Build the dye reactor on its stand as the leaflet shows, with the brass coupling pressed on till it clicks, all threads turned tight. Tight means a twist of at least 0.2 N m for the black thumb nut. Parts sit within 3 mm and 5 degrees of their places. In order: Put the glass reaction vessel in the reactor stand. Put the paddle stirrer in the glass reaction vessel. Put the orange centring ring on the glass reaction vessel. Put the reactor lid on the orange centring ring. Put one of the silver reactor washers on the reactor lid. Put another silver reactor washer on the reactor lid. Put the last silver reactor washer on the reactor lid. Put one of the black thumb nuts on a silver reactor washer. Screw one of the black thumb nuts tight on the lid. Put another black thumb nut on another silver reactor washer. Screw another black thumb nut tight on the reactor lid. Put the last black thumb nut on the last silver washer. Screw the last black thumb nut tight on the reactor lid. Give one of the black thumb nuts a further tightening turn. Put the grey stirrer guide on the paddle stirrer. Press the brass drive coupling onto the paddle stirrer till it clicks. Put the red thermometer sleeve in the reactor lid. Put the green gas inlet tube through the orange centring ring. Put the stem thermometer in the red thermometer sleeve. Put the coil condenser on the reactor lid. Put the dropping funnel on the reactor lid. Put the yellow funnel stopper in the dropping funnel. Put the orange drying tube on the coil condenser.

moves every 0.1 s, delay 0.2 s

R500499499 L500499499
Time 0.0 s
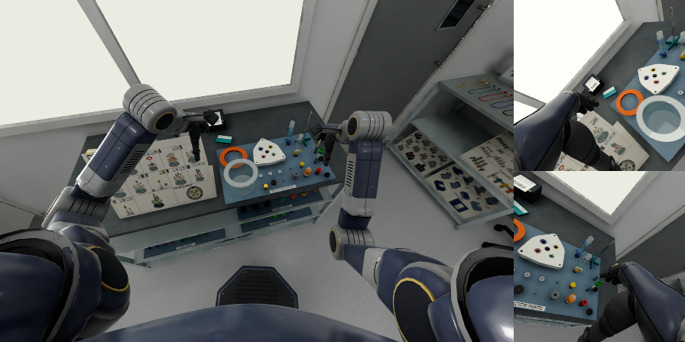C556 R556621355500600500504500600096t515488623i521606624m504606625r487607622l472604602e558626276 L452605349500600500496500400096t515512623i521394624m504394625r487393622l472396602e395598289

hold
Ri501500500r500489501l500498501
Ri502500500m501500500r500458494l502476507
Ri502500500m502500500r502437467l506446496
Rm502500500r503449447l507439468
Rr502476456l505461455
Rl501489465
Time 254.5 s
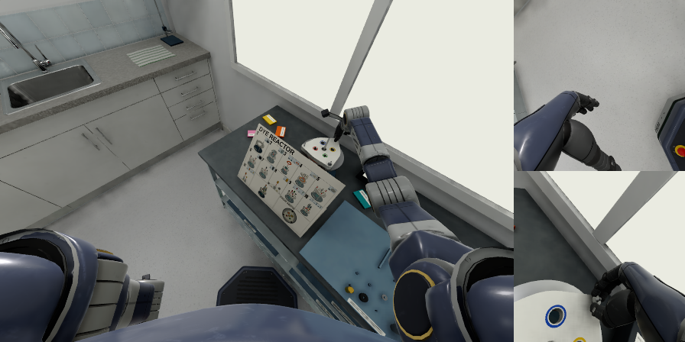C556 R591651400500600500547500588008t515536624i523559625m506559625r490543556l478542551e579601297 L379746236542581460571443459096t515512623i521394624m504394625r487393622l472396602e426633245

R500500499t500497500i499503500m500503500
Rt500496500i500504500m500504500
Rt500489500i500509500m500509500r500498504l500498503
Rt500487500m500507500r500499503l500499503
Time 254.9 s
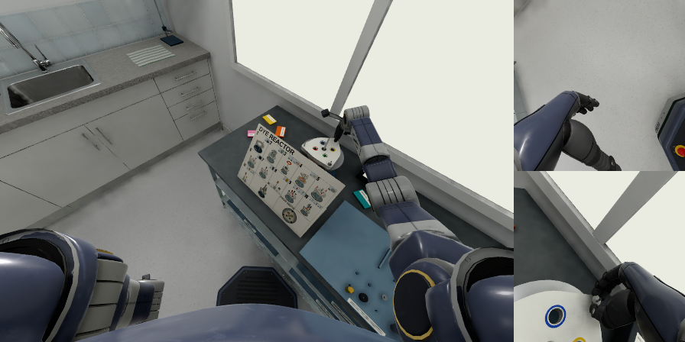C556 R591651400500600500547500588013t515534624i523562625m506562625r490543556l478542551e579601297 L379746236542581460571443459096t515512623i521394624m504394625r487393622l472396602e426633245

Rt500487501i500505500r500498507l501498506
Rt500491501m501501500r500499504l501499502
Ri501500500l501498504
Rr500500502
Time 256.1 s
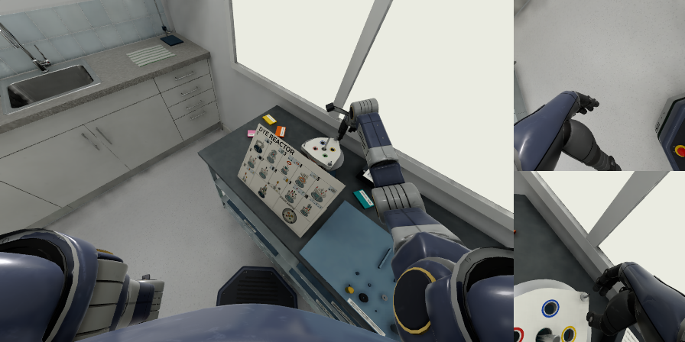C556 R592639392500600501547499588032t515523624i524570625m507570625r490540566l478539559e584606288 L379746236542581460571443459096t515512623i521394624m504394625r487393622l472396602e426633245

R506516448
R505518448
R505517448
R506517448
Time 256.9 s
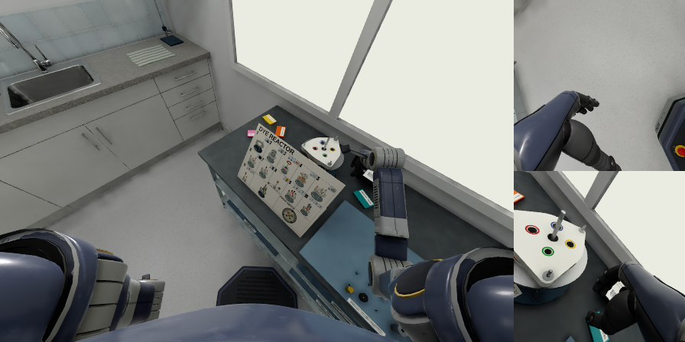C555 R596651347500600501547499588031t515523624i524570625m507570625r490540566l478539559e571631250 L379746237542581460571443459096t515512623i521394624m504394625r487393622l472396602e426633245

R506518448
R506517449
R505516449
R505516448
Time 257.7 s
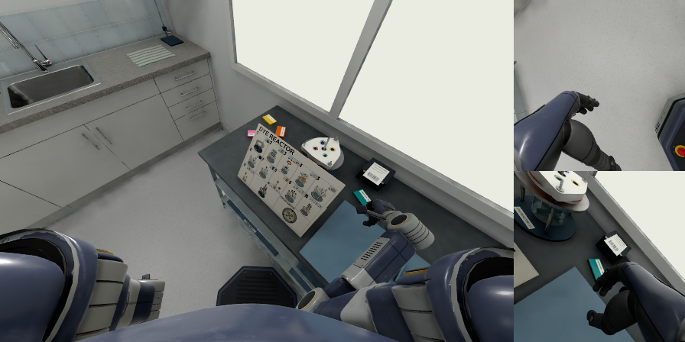C555 R601667300500600501547499588031t515523624i524570625m507570625r490540566l478539559e526631240 L379746237542581460571443459096t515512623i521394624m504394625r487393622l472396602e427633246

R507517448e489495502
R506517449e494497504
R506517449
R506516448e504501503
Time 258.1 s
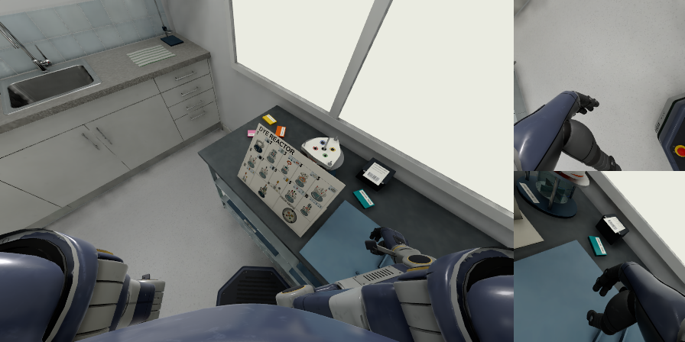C555 R603673280500600501547499588031t515523624i524570625m507570625r490540566l478539559e519629242 L379746237542581460571443459096t515512623i521394624m504394625r487393622l472396602e427633246

R506516449
R506515454
R505514459
R504510470e511504499
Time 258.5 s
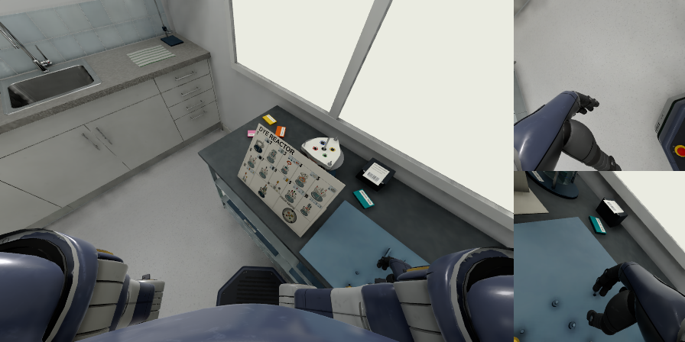C555 R606681258500600501547499588031t515523624i524570625m507570625r490540566l478539559e522630244 L379746237542581460571443459096t515512623i521394624m504394625r487393622l472396602e427633246

R503506480e508503497
R502503490
hold
hold
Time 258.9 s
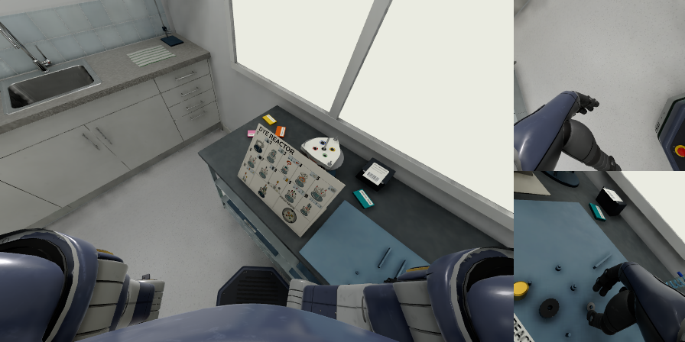C555 R607684246500600501547499588031t515523624i524570625m507570625r490540566l478539559e526631244 L379746237542581460571443459096t515512623i521394624m504394625r487393622l472396602e426633246

hold
R500500500
hold
R500501501
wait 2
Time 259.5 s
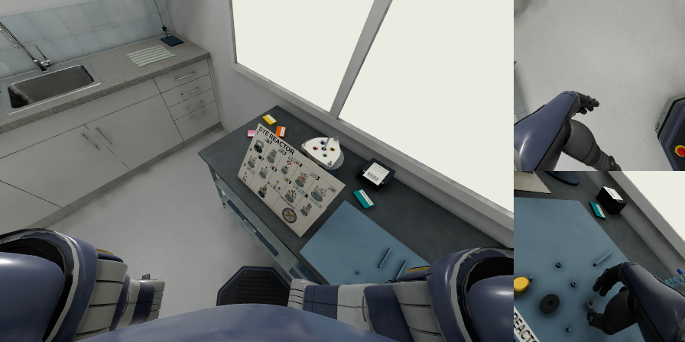C555 R607684247500600500547500588031t515523624i524570625m507570625r490540566l478539559e526631244 L379746237542581460571443459096t515512623i521394624m504394625r487393622l472396602e427633246

hold
R500505499
R500510499
R501510499
R501508499
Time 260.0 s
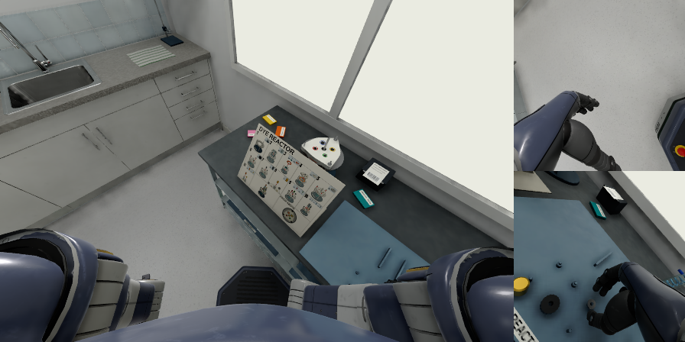C555 R607686246500600500547500588031t515523624i524570625m507570625r490540566l478539559e526631243 L379746237542581460571443459096t515512623i521394624m504394625r487393622l472396602e427633246

R501505499
hold
hold
R500500500
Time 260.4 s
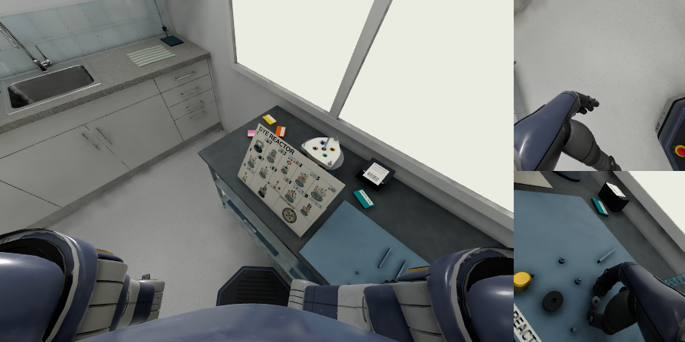C555 R607689246500600500547500588031t515523624i524570625m507570625r490540566l478539559e526631243 L379746237542581460571443459096t515512623i521394624m504394625r487393622l472396602e427633246

Rt500503500i500496500m500496500
Rt500511500i500489500m500489500
Rt500511500i500489500m500489500
Rt500503500i500498500m499500500
Rt501505498i499497499m500498499r500500499
Rt501512496i499494498m500494498r500500497l501501498
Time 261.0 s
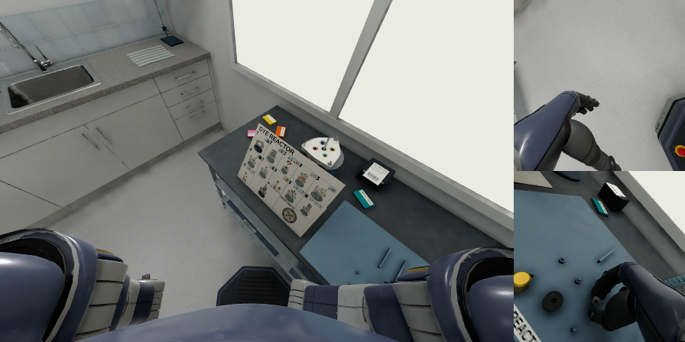C555 R607689246500600500547500588013t515532624i524560625m507560625r490540566l478539559e526631243 L379746237542581460571443459096t515512623i521394624m504394625r487393622l472396602e427633246

R500499500t502518494i498490497m500490496l501501497
R501494500m499491497r500500497
R500490500t501516495r500500497l501500498
R500490499i499494498r500500497l500500498
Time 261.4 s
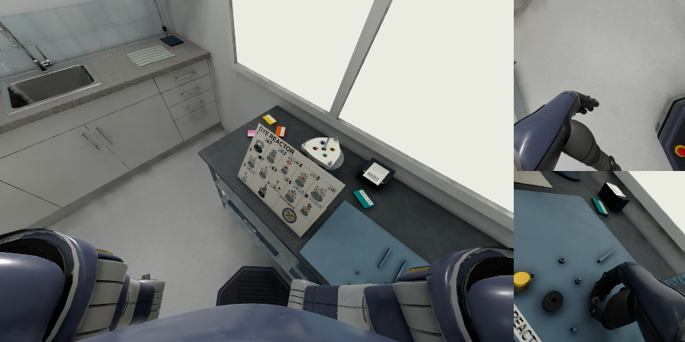C555 R607688246500600500547499588005t516538622i523557624m506558624r490540563l479540557e526631243 L379746237542581460571443459096t515512623i521394624m504394625r487393622l472396602e427633246

R500491499t502513495i499493498r500500497l500500498
R501494500m500495499r500500497l500500498
R501498500500500501500t502514495l500501498
Rm500495498r500501497l500501498
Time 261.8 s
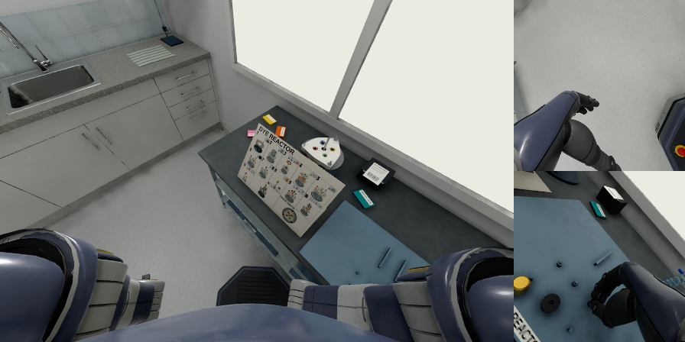C555 R607684246500600500547500588000t515540622i523556624m506555623r490540560l479540555e525631243 L379746237542581460571443459096t515512623i521394624m504394625r487393622l472396602e427633246

hold
R500500501t502512495m500496498l500501498
R498498508t502510496i499495499m500498500r500501499
R495497516i499496499l500501499
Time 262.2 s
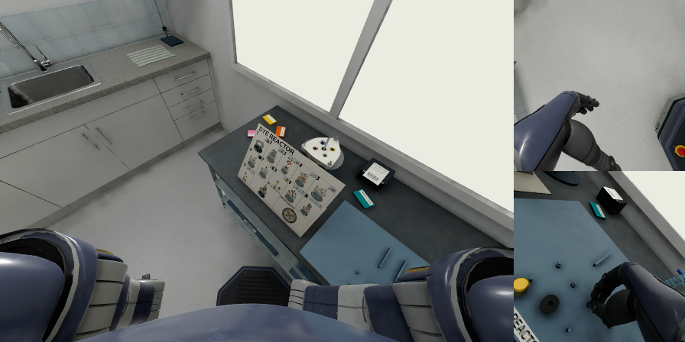C555 R607684246500600500547500588000t515540623i523555624m506554623r490541557l478541552e526631243 L379746237542581460571443459096t515512623i521394624m504394625r487393622l472396602e427633246

R492497523t501509497r500502499
R491498528t501506498i499497499m500499500
R491499529t501504499i500498499
R491501529t501502499i500499499m501500500
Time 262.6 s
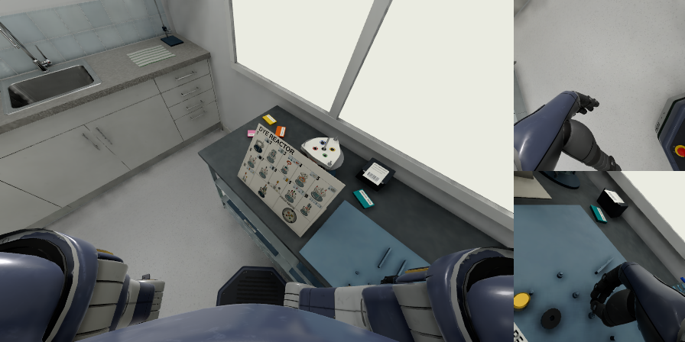C555 R604683254499600500547500588001t515540623i523556625m506555624r490542556l478542551e520629241 L379746237542581460571443459096t515512623i521394624m504394625r487393622l472396602e427633246

R491501529t501501500m501501500r499500501l501500501e489495497
R492501529i499500500r500499502l501499502
R491501529t500505498i499498500m500499499
R491501528t499496501i501502501m500501501r500498509l501498508
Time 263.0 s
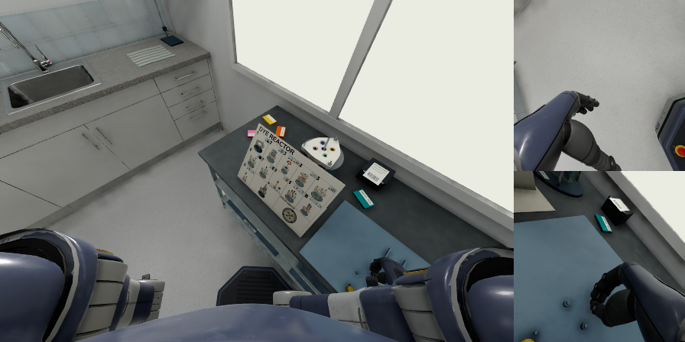C555 R600683268499600500547500588001t516539623i523555624m507556624r490543556l478542551e515627239 L379746237542581460571443459096t515512623i521394624m504394625r487393622l472396602e427633246

R491502527i501502501
R493503524
R496508515
R498513507
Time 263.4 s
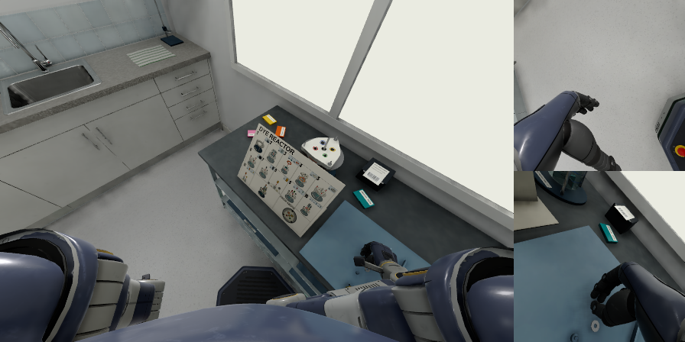C555 R596684280499600500547500588005t515537624i524557625m507557625r490540565l479539559e514626236 L379746237542581460571443459096t515512623i521394624m504394625r487393622l472396602e427633246

R500512502
R501509500
hold
hold
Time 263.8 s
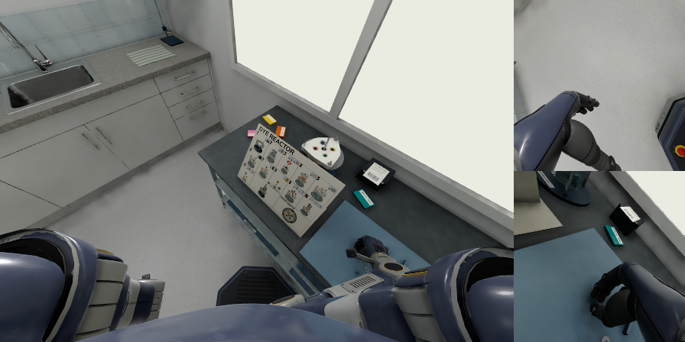C555 R595688283499600500547500588006t515536624i524557625m507557625r490541566l479539560e514626236 L379746237542581460571443459096t515512623i521394624m504394625r487393622l472396602e427633246

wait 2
Rt500496500i500505500m500505500
Rt500488500i500513500m500513500
Rt500488500
hold
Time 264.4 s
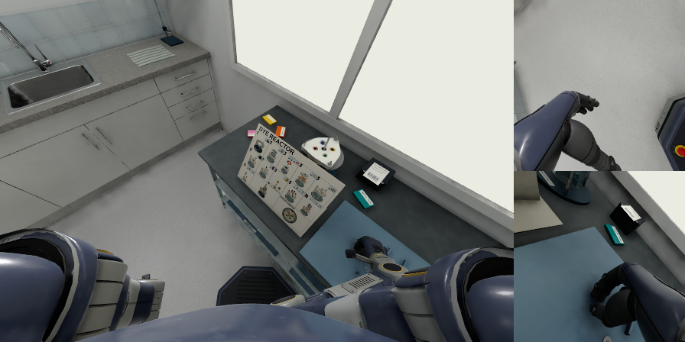C555 R595689283500600500547500588010t515534624i524560625m507560625r490541566l479539560e514626236 L379746237542581460571443459096t515512623i521394624m504394625r487393622l472396602e427633246

hold
hold
hold
hold
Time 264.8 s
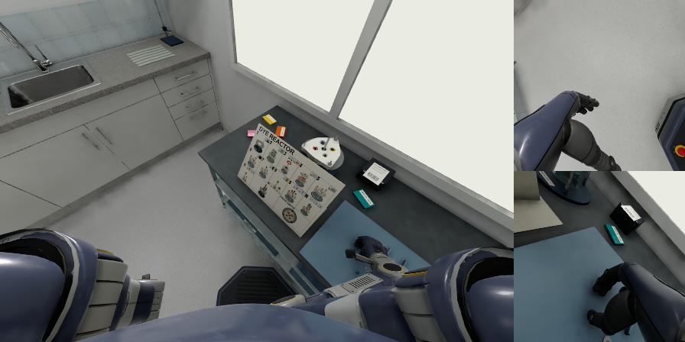C555 R595689283500600500547500588031t515524624i524570625m507570625r490541566l479539560e514626236 L379746237542581460571443459096t515512623i521394624m504394625r487393622l472396602e427633246

R501499499
R500495499e498499504
R500491499
R500490500
R501491500
hold
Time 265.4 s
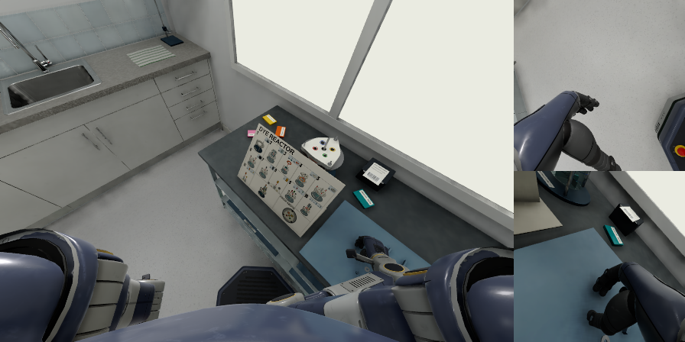C555 R595686283500600500547500588031t515524624i524570625m507570625r490541566l479539560e513626237 L379746237542581460571443459096t515512623i521394624m504394625r487393622l472396602e427633246

hold
hold
hold
hold
Rt500496501i499505501m499496498
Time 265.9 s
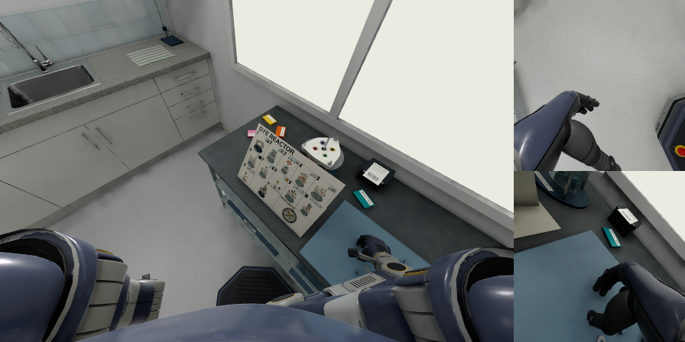C555 R595685283500600500547500588031t515524624i524570625m507570625r490541566l479539560e513626237 L379746237542581460571443459096t515512623i521394624m504394625r487393622l472396602e427633246

Rt500486502i497517502m498483486
Rt500474501i494528500m499477470
Rt500470498i493528497m500481460
Rt500477497i494519496m501490467
hold
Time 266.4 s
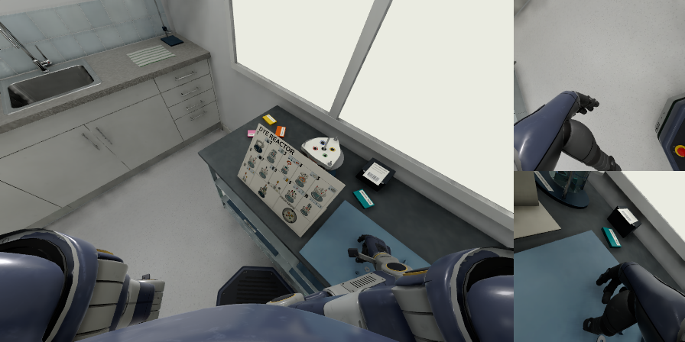C555 R595685283500600500547500588057t515500626i518597626m505546595r490541566l479539560e513626237 L379746237542581460571443459096t515512623i521394624m504394625r487393622l472396602e427633246

Rm501498493
Rm501500495
hold
Rm500501498
